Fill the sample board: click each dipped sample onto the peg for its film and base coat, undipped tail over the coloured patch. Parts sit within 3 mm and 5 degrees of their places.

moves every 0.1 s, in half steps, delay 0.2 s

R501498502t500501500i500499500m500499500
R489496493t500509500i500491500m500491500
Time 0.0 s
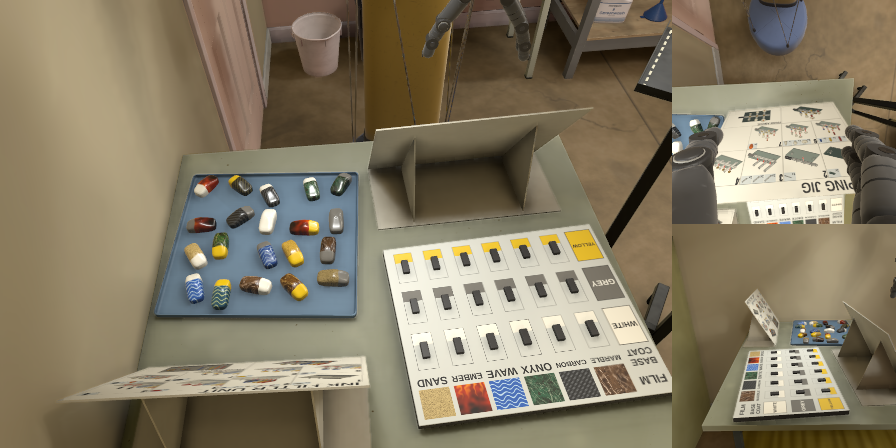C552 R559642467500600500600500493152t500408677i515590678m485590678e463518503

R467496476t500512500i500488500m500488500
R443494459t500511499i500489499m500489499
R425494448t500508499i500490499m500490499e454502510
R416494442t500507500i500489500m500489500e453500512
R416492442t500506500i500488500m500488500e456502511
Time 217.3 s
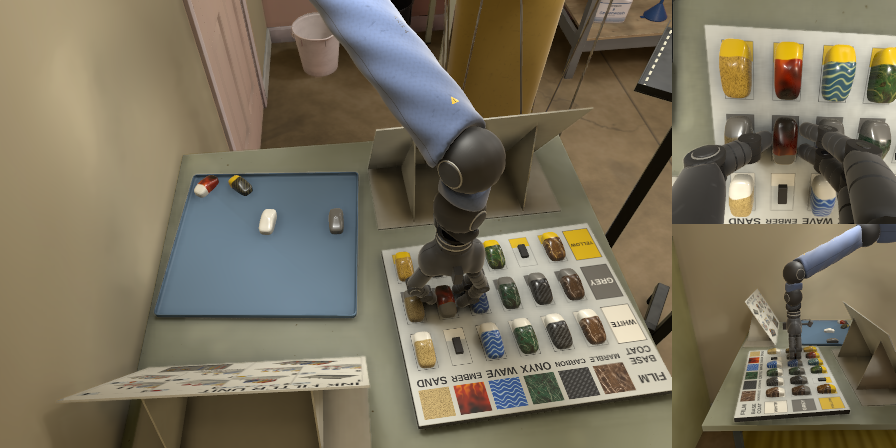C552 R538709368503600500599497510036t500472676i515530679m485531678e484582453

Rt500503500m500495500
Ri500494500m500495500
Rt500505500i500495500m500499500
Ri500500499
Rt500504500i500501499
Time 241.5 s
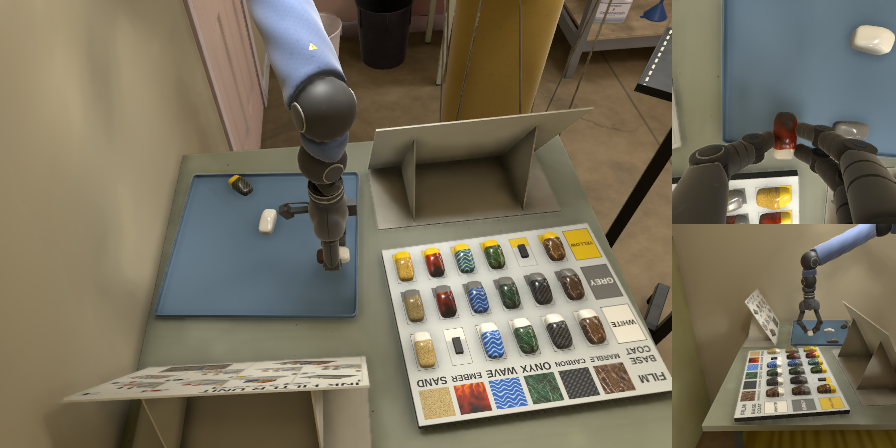C552 R488700387499600504492496600023t500478676i515523678m485524677e457569478

R588494435500436500500
R586496435500436500500
R588496435500434500500
R588496435498434499500
R588496435498436499500e593518440
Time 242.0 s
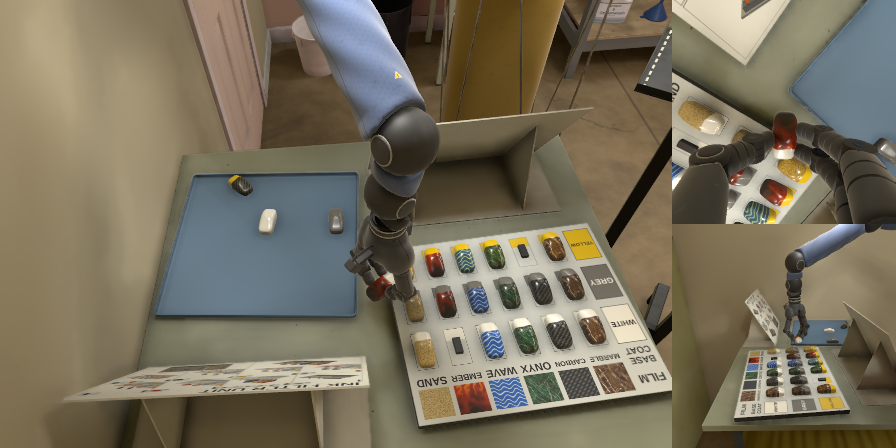C552 R512700368498600503436496576023t500478676i515523678m485524677e479566457

R588498437499436502500e599522442
R580502441498434501500
R569506453498434501500
R547500465498442499500
R528504483498456499500t500524490i500480492m500479492
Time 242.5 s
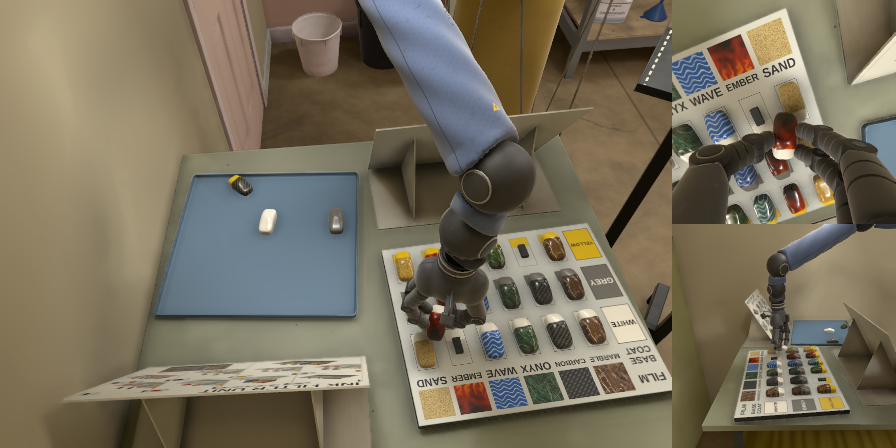C552 R535701350496600502403495524023t500478676i515523678m485524677e504567442

R512504495498472499500
R502500501
R501498502
R501498502500500500500
hold
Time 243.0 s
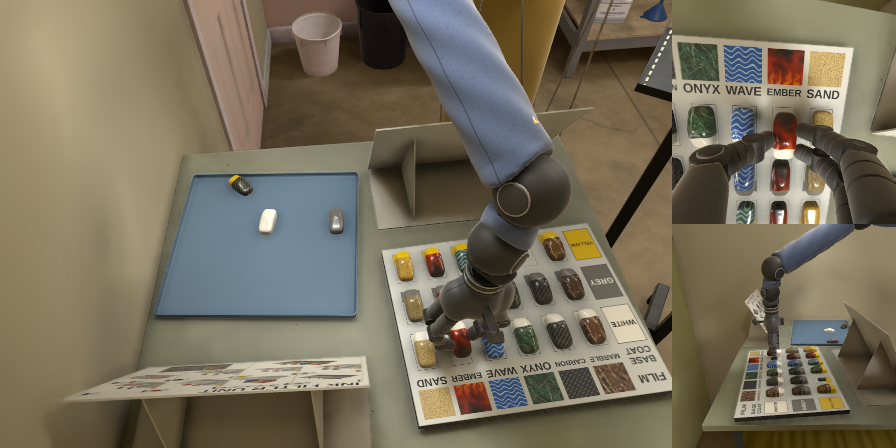C552 R542702344495600499401495489023t500478676i515523677m485523677e512566438

hold
hold
hold
hold
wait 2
R503508505499498502500
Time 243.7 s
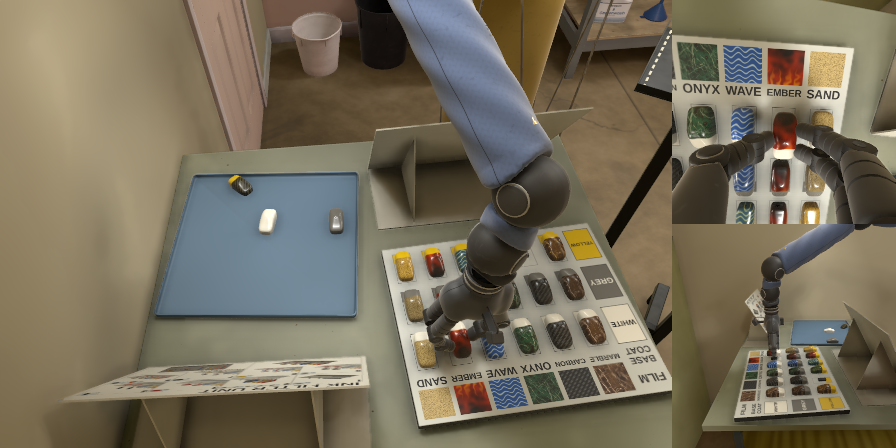C552 R542702344496600500401496489023t500478676i515523677m485523677e512566438

R503520505
R503524505500498500500
R503520503
R503516503
R501516502
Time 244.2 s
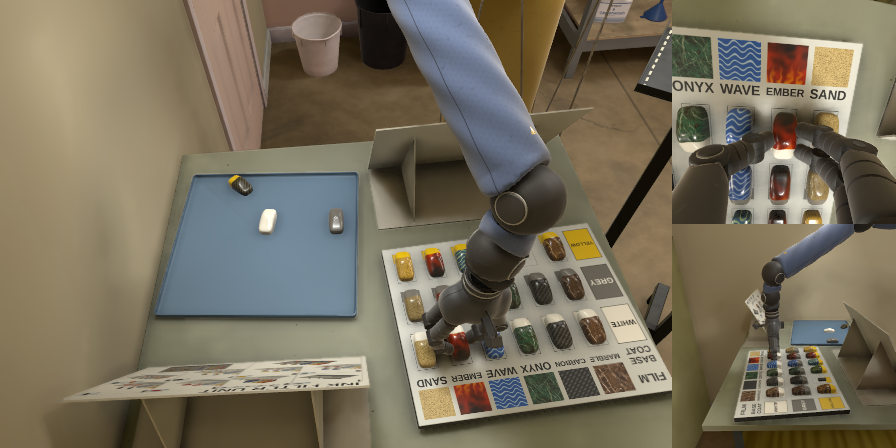C552 R542707345495600500401495488023t500478676i515523677m485523677e514570438

R501516504
R501524504
R501530504t500525489i500481493m500480493
R501530504
R499518504
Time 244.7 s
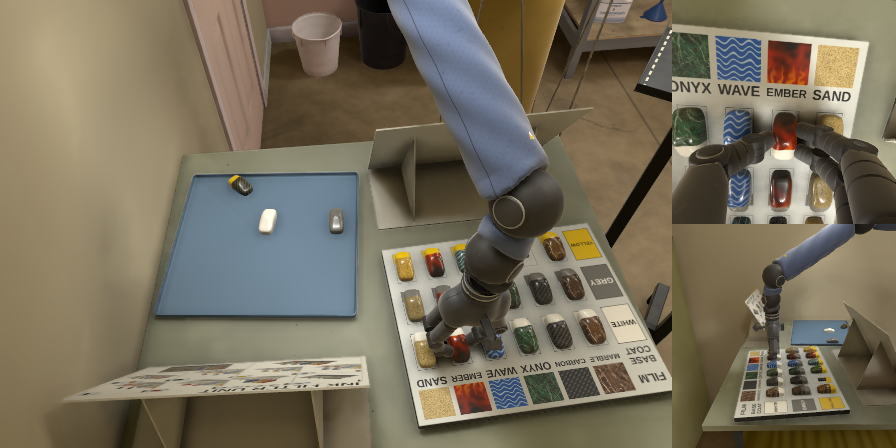C552 R542709344496600499401495488023t500478675i515523677m485524677e514571437

R499506504
R499498504
R499492504
hold
hold
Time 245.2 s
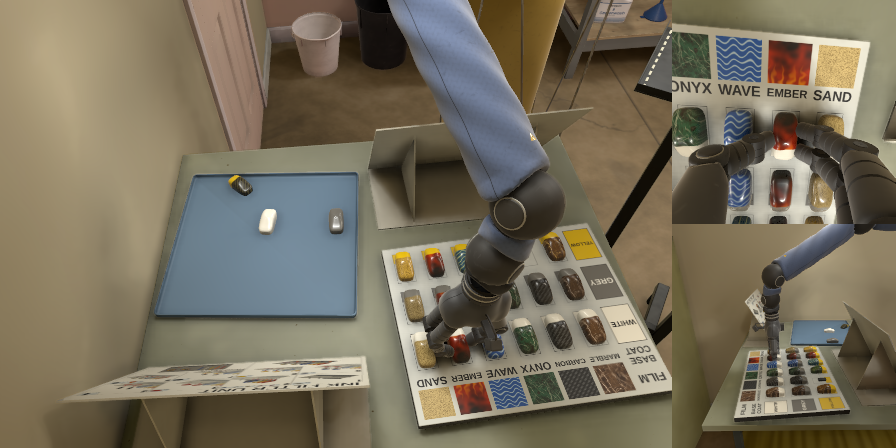C552 R542709344496600500401496488022t500479675i515523677m485524677e514571437

Rt500519492i500485495m500485495
R501496504t500507498i500495499m500495499
Rt500499500i500501500m500501500
Rt500498500i500502500m500502500
R501492504t500497500i500503500m500503500
R501484502t500497500i500504500m500504500
R501468502t500493500i500504500m500504500
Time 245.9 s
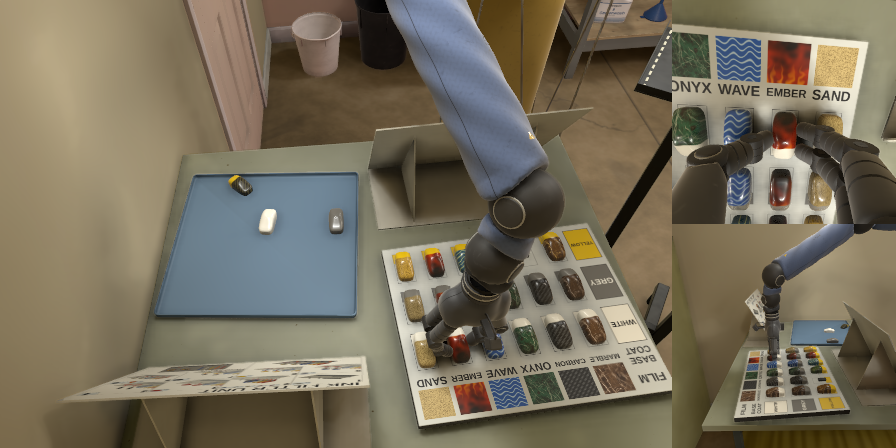C552 R542708345495600499401495488028t500475676i515525678m485526678e513570438

R499456504500502500500t500494500i500503500m500503500
R485460519500516500500i500502500m500502500
R468476535500532500500i500502500
R449488550500540500500
R435490563500544500500m500501500
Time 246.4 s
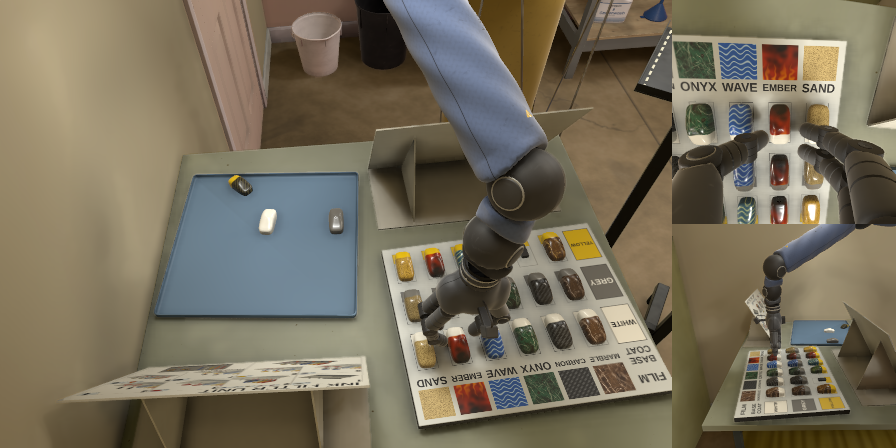C552 R539701347495600500400495496039t500468676i515529678m485530678e510565439

R427494571501544498500
R424494574501544498500
R423496576502546501500
R423496576502546501500
R424498574501544498500e423506560
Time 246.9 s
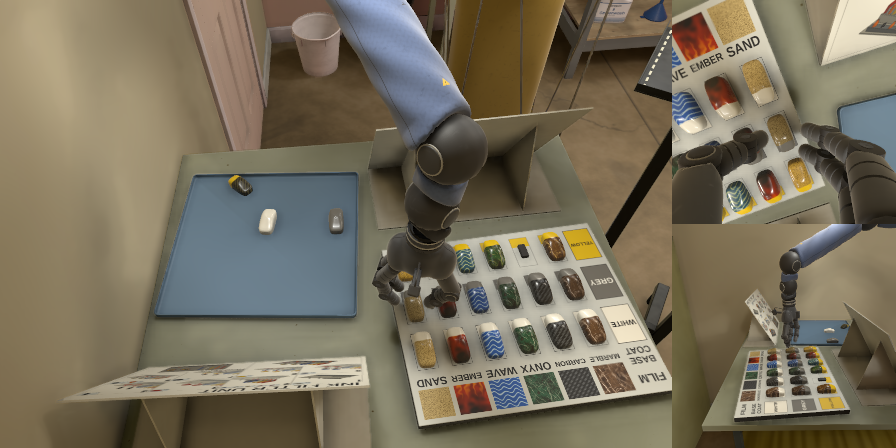C552 R520700365496600501407496537040t500468676i515531678m485531678e486565452

R421498578501544498500
R423496576500544500500
R423498576500544500500
R424496573500544500500
R424496574500544500500
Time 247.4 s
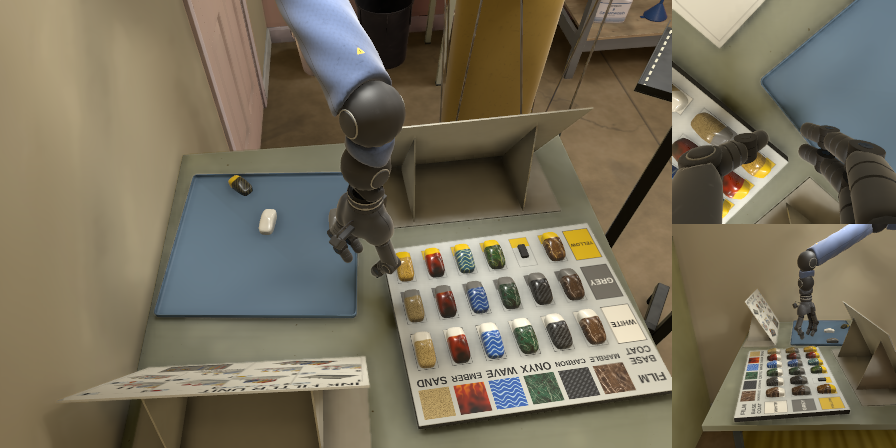C552 R499700385498600502431497572040t500468676i515531678m485531678e463566471

R423496576500544500500
R423496576500544500500
R421496576500544500500
R422496574500544500500
R423496576500546500500
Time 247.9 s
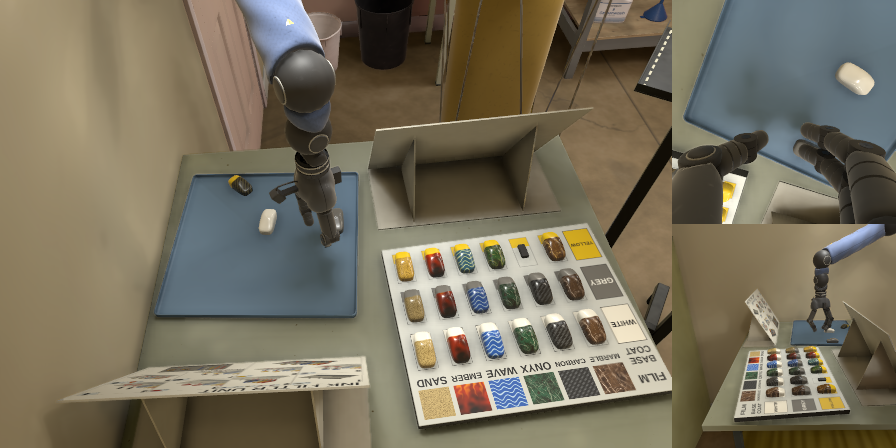C552 R477700405499600501466498594040t500468676i515531678m485531678e445568494

R424496574500544500500
R423496576500544500500
R423496576500544500500
R424496574500544500500
R424498574500544500500
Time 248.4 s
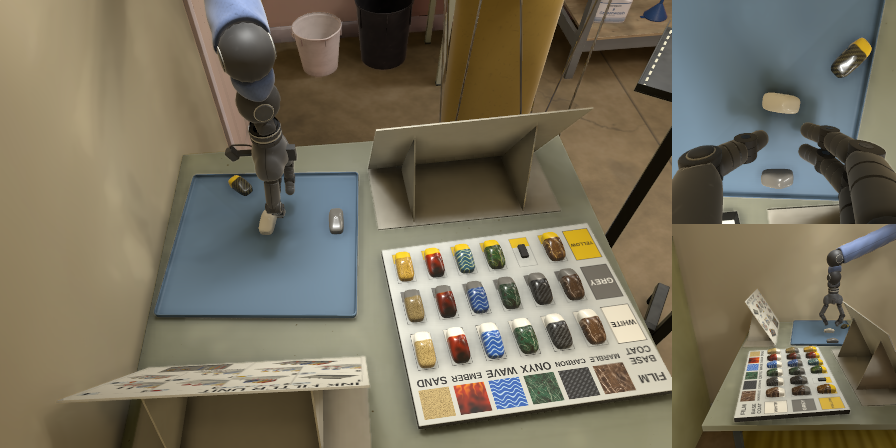C552 R455700426500600501508499600040t500468676i515531678m485531678e432572520

R423502576499544502500
R426504573499544502500
R437510564499544502500
R451516551499544502500
R469518531500536500500
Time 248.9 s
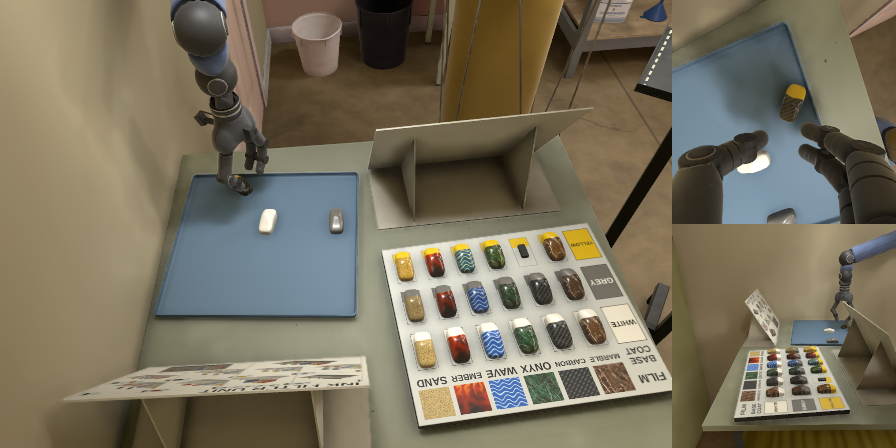C552 R434701445500600500548500587040t500468676i515531678m485531678e425575544

R485518517500526500500
R496512507
R501506504
R503502503499500502500
R503498503
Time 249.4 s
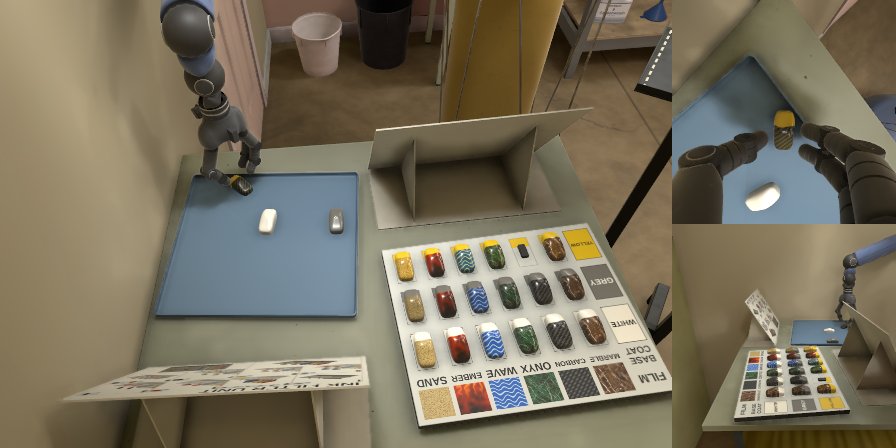C552 R428706451500600500568500573040t500468676i515531678m485531678e424576551

R503496503500500500500
hold
R502498501t500503500i500497500m500496500
R501506502500498500500t500511500i500489500m500488500
R501514504500496500500i500489500
R501514504t500502500i500498500m500498500
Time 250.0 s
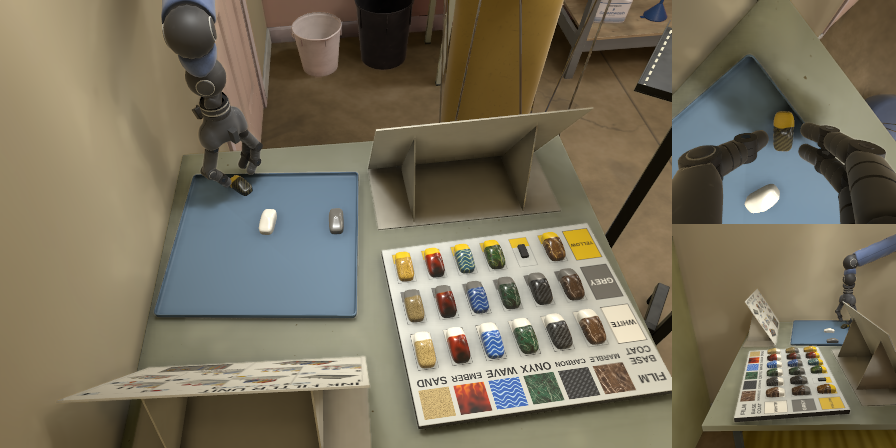C552 R428706451500600500568500573039t500469676i515530678m485530678e424576551

R503508503t500510496i500491497m500492497
R504506501t500502500i500498500m500498500
R502506499t500512496i500491497m500490497
R505504495t500517493i500487495m500486495
R509500490t500517493i500486495m500485495
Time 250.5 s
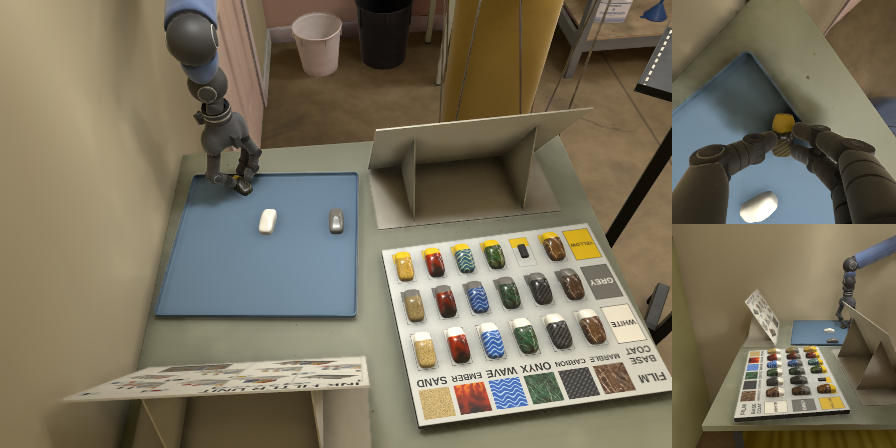C552 R428710451500600500567500574014t500482674i515518676m485518677e425576549

R511500484t500511496i500490497m500489497
R508502486t500507498i500493498m500492497
R507502489t500507497i500492498m500491497
Rt500506498i500493498m500492497
Rt500504499i500495499m500494498
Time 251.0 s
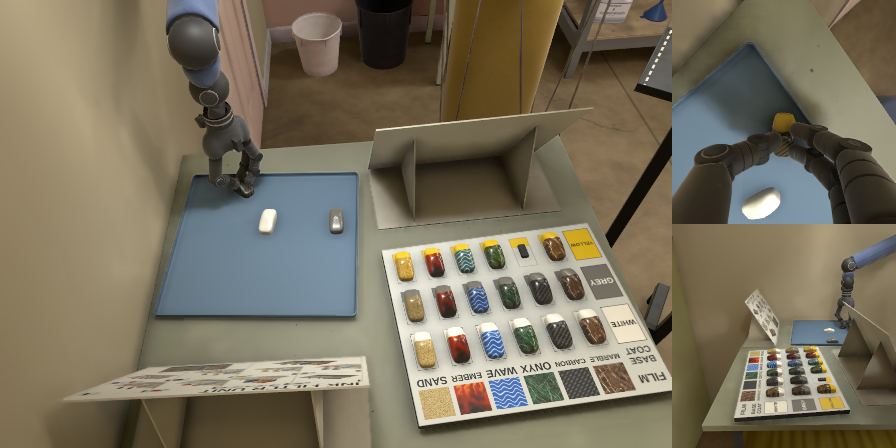C552 R429711449500600500567500574008t500486673i515516676m485516677e425576546

Rt500503499i500496499m500495498
R502502499t500502499i500497499m500496498
R501500498498498499500t500497501i500501500m500500499
R498500499t500489502i500508501m500508501
Rt500483503i500513501m500513501
Rt500483503i500513501m500513502
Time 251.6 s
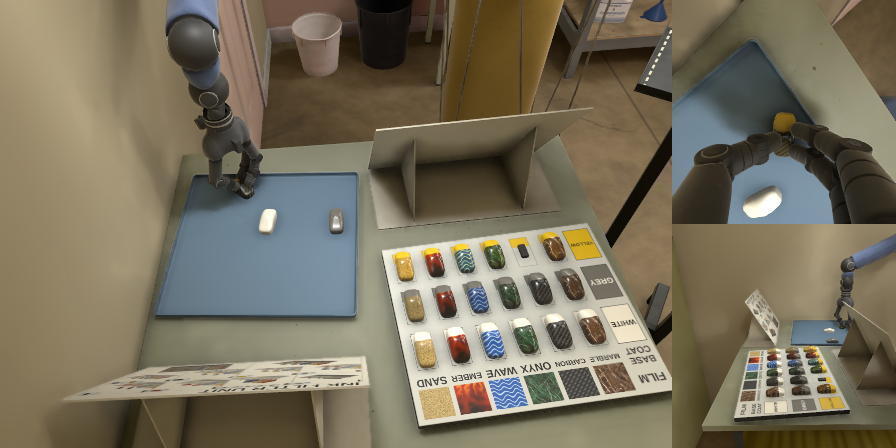C552 R429711448500600500566500575010t500485673i515518677m485517677e425576545

R503498505i500508501m500510501
R503500505t500496500m500504500
R501502502t500499500m500501500
R502504501
R502504501
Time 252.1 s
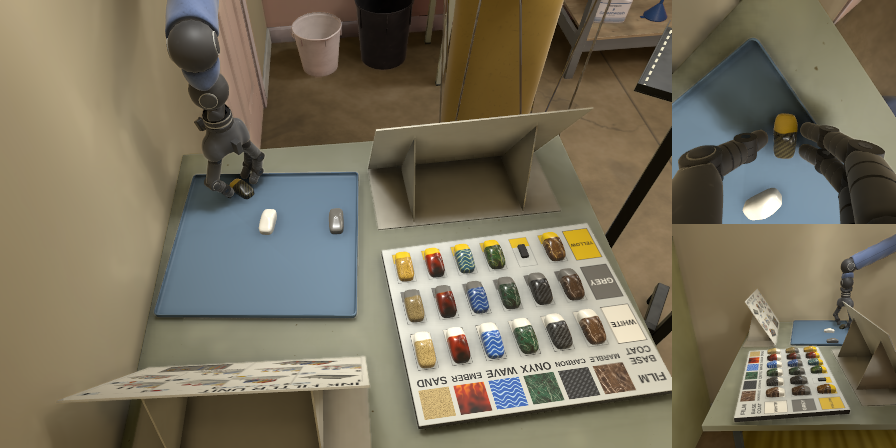C552 R429712448500600500566500575041t500468676i515531678m485531678e425577546

R502502501
hold
R503496503
R503496503
hold
